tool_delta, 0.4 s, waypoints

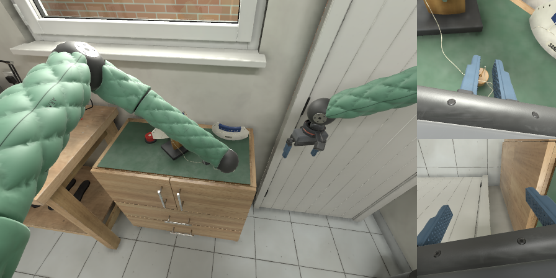R 367 558 477, 0 100 0, -100 0 -9, 110. L -4 631 553, -32 60 73, 93 3 38, 20. Base. Camera 723, 0 70 71, 100 0 0

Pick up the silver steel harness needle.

R500500500500500500500 L500499501500500500480
